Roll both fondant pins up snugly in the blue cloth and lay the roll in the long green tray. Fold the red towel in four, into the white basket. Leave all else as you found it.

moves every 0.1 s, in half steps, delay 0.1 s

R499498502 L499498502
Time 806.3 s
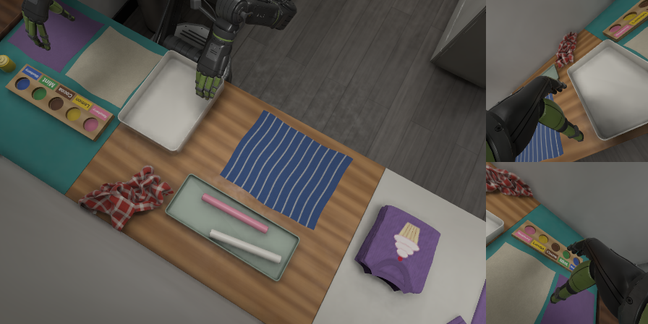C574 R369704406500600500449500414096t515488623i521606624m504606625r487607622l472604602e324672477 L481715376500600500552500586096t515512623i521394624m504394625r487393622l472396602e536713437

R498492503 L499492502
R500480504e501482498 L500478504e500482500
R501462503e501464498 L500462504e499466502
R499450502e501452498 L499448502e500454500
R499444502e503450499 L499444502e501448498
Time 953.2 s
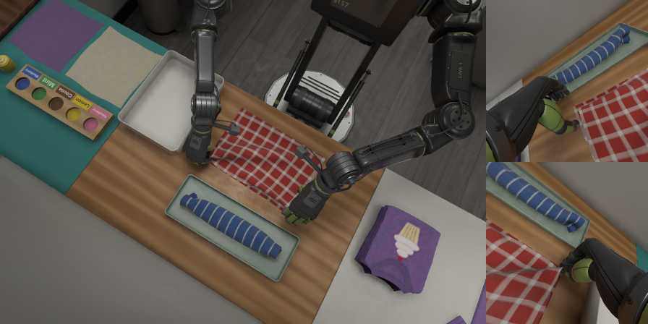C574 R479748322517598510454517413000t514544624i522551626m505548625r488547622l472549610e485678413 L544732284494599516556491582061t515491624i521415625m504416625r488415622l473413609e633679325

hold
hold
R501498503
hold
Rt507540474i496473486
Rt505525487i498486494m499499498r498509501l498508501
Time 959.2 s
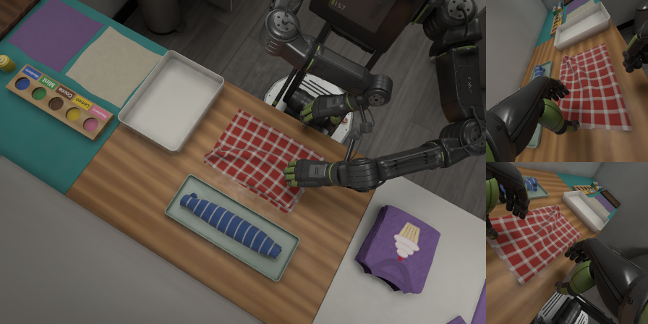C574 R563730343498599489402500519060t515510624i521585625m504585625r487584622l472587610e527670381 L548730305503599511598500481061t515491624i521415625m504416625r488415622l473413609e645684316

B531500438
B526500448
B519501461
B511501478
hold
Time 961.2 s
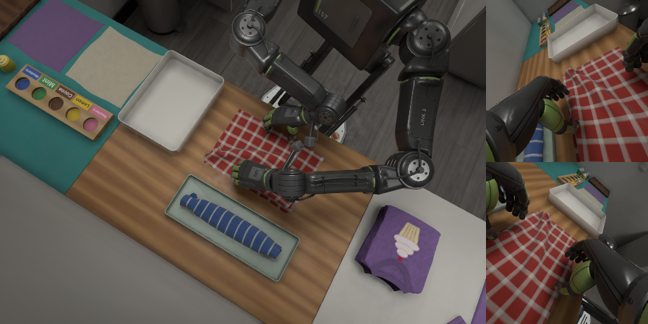C574 R537742340496599489408500538060t515510624i521585625m504585625r487584622l472587610e509680386 L515742307504599510592500461061t515491624i521415625m504415625r488415622l473413609e608690298

R500552504502500501500e509556508 L498552503
R499544506e509548508 L500544504
R500530504e510530503 L501530503
R501516503 L501516503
R501506503 L501506503
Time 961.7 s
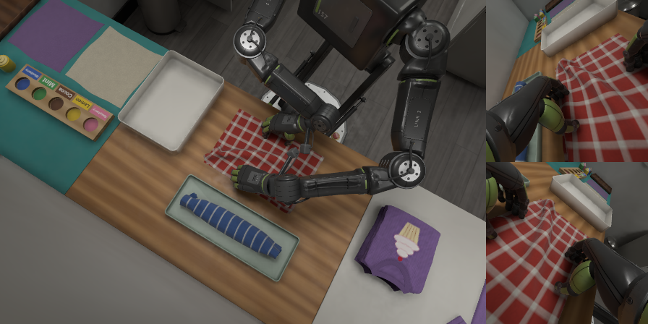C574 R536752341495599490408499538060t515510624i521585625m504585625r487584622l472587610e511690387 L515752307504599511592501462061t515491624i521415625m504415625r488415622l473413609e608694299

hold
hold
Rt500506500i500495500m500495501r500495500l500497500 L501502503t500494500i500505500m500505500r500505500l500505500
L501504503
Ri500495500r500495500l500497499 Li500505500r500505500
R502504501498500499500t500504500i500495500m500495500r500495500l500497499 Lt500496500i500505500m500505501r500505500l500504500
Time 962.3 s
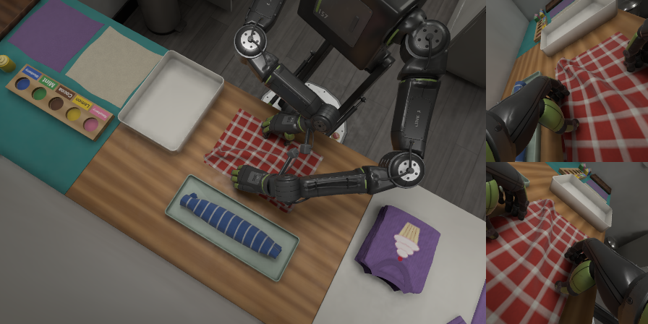C574 R536752341494599490408498538054t515513624i521581625m504583625r487581622l472584610e511690387 L515753307503599511592501462055t515488624i521419625m504418625r488418622l473417609e608695300

Rt500504500i500495500m500495500r500495500l500497500 Lt500496500i500505500r500505500l500504500
Ri500495500r500495500l500495500 Lt500496500i500505500m500504500r500505500l500504500
Rt500504500i500495500m500496500r500494500l500494500 Lt500496500i500505500m500505500r500505500l500504500
Rt500504500i500495500m500496500r500494500 Lt500496500i500505500m500505500r500505500l500504500
Ri500495500m500496501r500494500l500495500 Lt500496500i500505500r500505500l500504500
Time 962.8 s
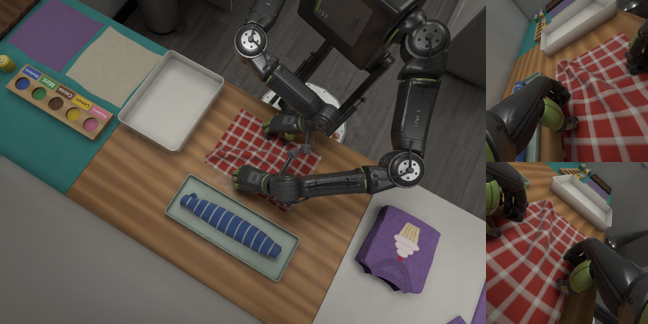C574 R536752341494599490408499538044t515517624i521573625m504578625r487573622l472577609e511690387 L515753307503599511592501462044t515484624i521427625m504423625r488426622l473423609e607695300

Rt500499500i500495500m500501501r500494500l500495500 Lt500495500i500505500m500504500r500505500l500504500
Ri500495500r500494500l500495500 Lt500495500i500505500m500504501r500505500l500504500
Ri500495500r500494500l500495500 Li500505500m500504501r500505500l500505500
Ri500495500r500494500l500495500 Lt499495500i500505500m500504501r500505500l500505500
Ri500494500r500494500l500495500 Lt499495500i500505500m500505500r500505500l500505500
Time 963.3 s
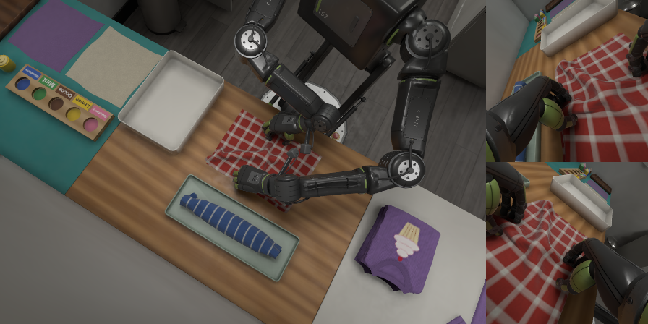C574 R536752341494599490408499538040t515517624i521568626m504577625r487565622l472571609e511690387 L515753307503599511592501462033t516479625i521434625m504428625r488433622l472429609e607695300

Ri500494500r500494500l500495500 Lt500495500i500505500m500505500r500505500l500505500
Ri500493499r500494499l500495500 Lt500494500i500505500m500505500r500505500l500505500
Ri500492499r500494499l500495500 Lt500494500i500505500m500504500r500505500l500506500
Rr500494499l500495500 Lt500494500i500506500m500504501r500505500l500506500
Ri500493500r500495500l500495500 Lt500494500i500506500m500504501r500505500l500506500
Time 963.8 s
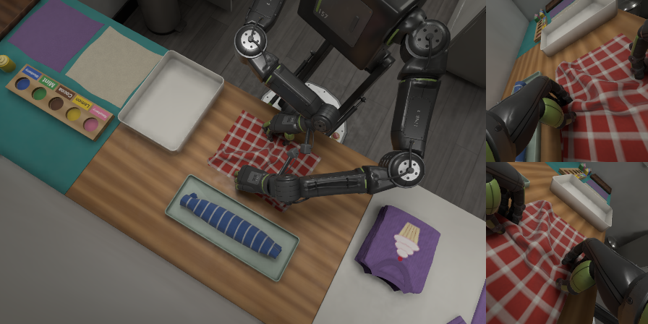C574 R536752341494599490408499539037t516517624i521562626m504576624r487556621l472563609e511690387 L515753307503599511592501462020t515473625i521441626m504434625r488441622l472437609e607695300

Ri500493499r500495500l500495500 Lt500493500i500506500m500504501r500505500l500506500
Rt500512499i500493498m500499501r500509500l501504500 Lt500493499i500506499m500505500r500505500l500506500
Rt502530493i499485493m500493499r500510500l501505500 Lt500492499i500507499m500505500r500505500l501506500
Rt504544484i499477489m500489497r500509500l500504500 L502504501t500492499i500506498m500505500r500506500l501506500
R502500504t504539482i499478489m500487497r500501500l500499500 L502502501t500494500m500505500r500505500
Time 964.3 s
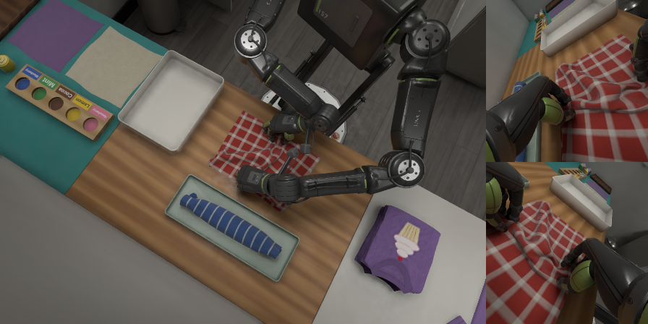C574 R536752341494599490408499539022t516527623i520553624m504574624r487558621l473562609e511690387 L515752307503599511592501462008t515467625i521448626m504440625r488448622l472447610e607695300

Rm500489498r500497500l500497500 Lt499498499i499502500m500505500
Rt504530484i499478490m500492499r500495500l500495500 L503502502i499501500m500506500
R499496502t504530484i498475489m500495499r500495500l500495500 Lm500506500
Ri498473488m500495499r500495500l500495500 Lm500506499
R501496503t506525487i496471486m500494499r500495500l500495500 L502500501t500497499m500507499
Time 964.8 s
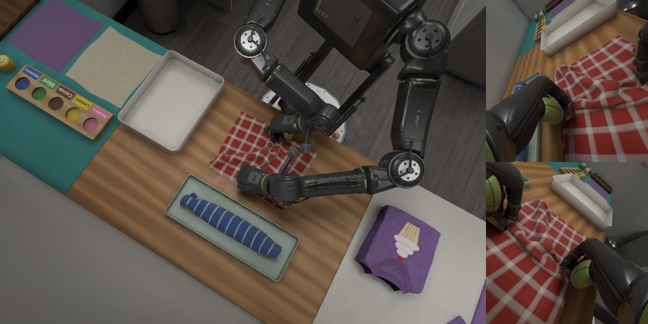C574 R537752341495599490408499538000t514544618i522553626m504560622r487556621l472558609e511690387 L515752307503599511592501462004t515467625i521449626m504446626r488453622l473451610e607694300

R501494503t506523488r500496500l500496500 L502498501t501487497i500507498m500504498
R501488503m500492498r500496500l500496500 L502490501t503471489i499515494m500507496
R501482503t507524487m500491497r500496500l500496500 L501482503t505457478i497523488m501510493
R501468503m500490496e498470492 L501466503t506455474i495525486m501512493
R501456503t508521488i497482489m501489496r500497500l501497500e493454491 L501454503i493523488
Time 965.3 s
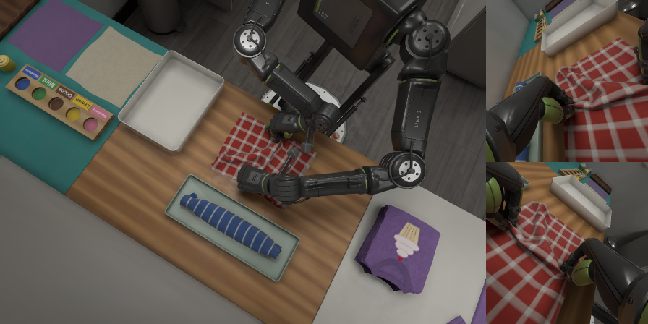C574 R537750341495599490408499539000t511552617i521542623m504561624r487550622l472551609e510689387 L515751307504599511592500462000t516462624i525451625m504450625r488453622l473451610e608694299

R502448504e497448489 L501446503i494526486
R502444504t509521487e494450494 L501442503m499512493
R501442503e496450495 L499440502
R501440503m500489495e499442495 L499438502500502500500
R501434503e500440496 L499434502
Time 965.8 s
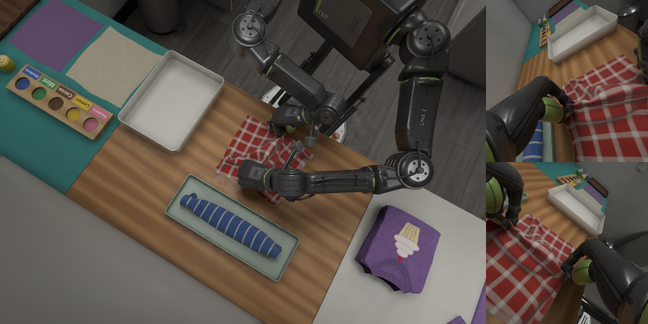C574 R537737341495599490408499539000t511553617i521542623m504560625r487547622l473548609e509676385 L515737307504599511592501462000t517460624i523449626m508450625r488453622l473451610e609688297

R501430503e500438500 L501432503e497486498
R501430503t509521487e502438501 L501428503e499468495
R501438503e502444504 L501438505
R501450503e501454505 L501448503
R501466503e503474502 L501468503
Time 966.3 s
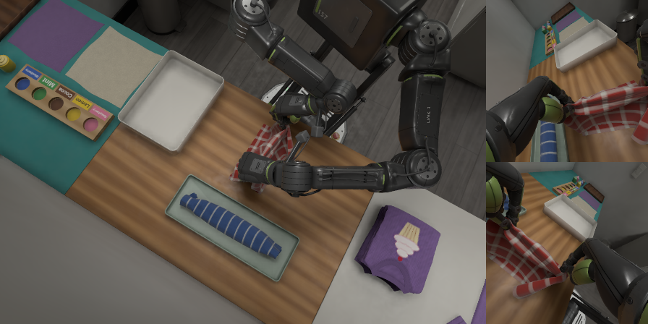C574 R537720341495599490408499539000t511554617i520541622m503560625r487547622l473548609e509660385 L515720307504599510592501461000t517460624i523449626m508450625r488453622l473451610e608680296

R501484503e502490501 L499484502
Re503496499 L499494502
R501498503
hold
hold
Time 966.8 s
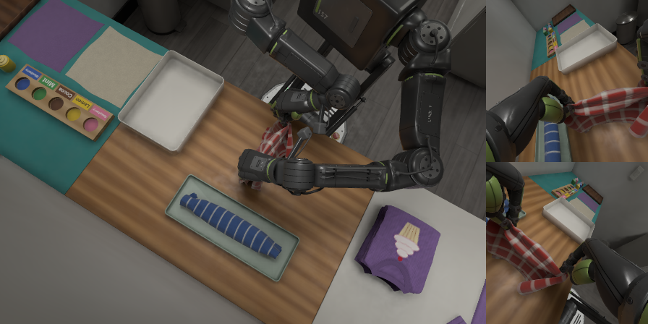C574 R537716341495599490408499539000t511554617i520541622m503560625r487547622l473548609e509656386 L515716307504599511592501461000t517460624i523449626m508450625r488453622l473451610e608678296

hold
R500498504
L498498503
R498498503
hold
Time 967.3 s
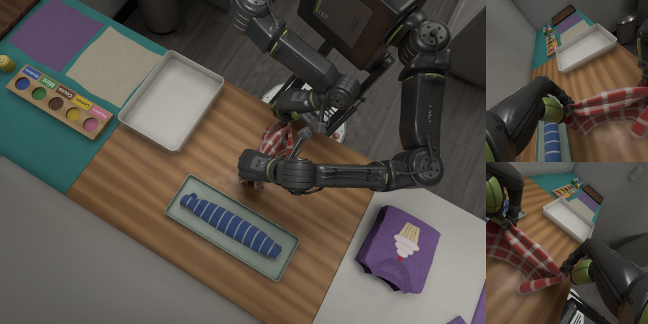C574 R537716341495599490408499539000t511554617i520541622m503560625r487547622l473548609e509655386 L515716307504599511592501461000t517460624i523449626m508450625r488453622l473451610e608678296

R500498504
hold
hold
hold
hold
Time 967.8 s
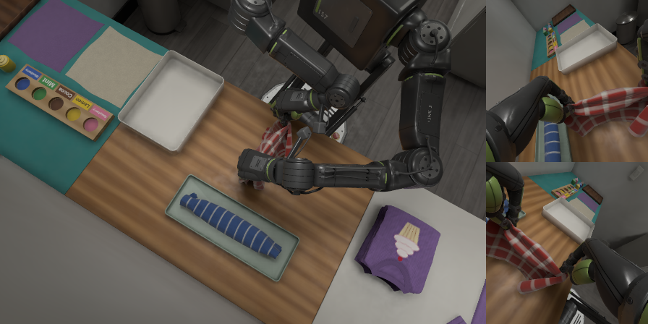C574 R536716341495599490408499539000t511554617i520541622m503560625r487547622l473548609e509655386 L515716307504599511592501461000t517460624i523449626m508450625r488453622l473451610e607678296

hold
hold
hold
hold
hold
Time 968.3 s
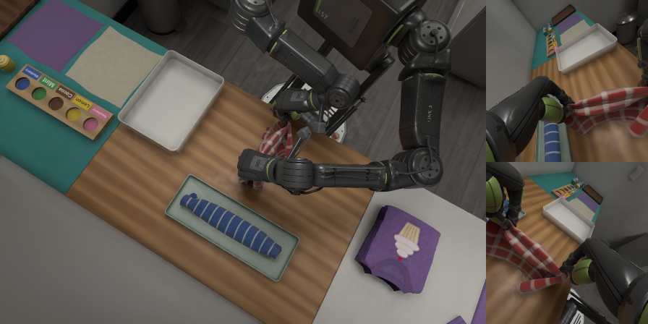C574 R536716341495599490408499539000t511554617i520541622m503560625r487547622l473548609e509655386 L515716307504599511592501461000t517460624i523449626m508450625r488453622l473451610e607678296

hold
hold
hold
hold
hold
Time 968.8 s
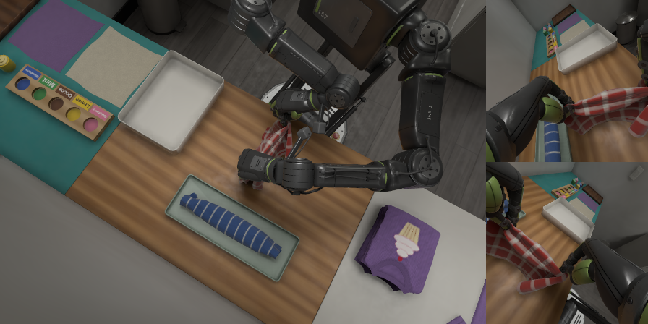C574 R536716341495599490408499539000t511554617i520541622m503560625r487547622l473548609e509655386 L515716307504599511592501461000t517460624i523449626m508450625r488453622l473451610e607678296

hold
hold
hold
hold
hold
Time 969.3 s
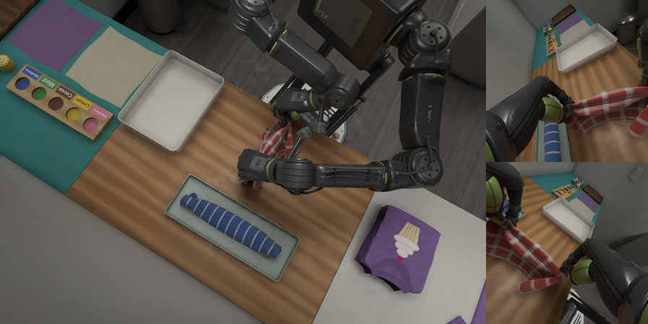C574 R536716341495599490408499539000t511554617i520541622m503560625r487547622l473548609e509655386 L515716307504599511592501461000t517460624i523449626m508450625r488453622l473451610e607678296

R501488503 L499486502
R502474504 L499474502
R501458505e507464504 L499458502
R501450505e507454509 L501450503
R501456505e505464508 L501454503
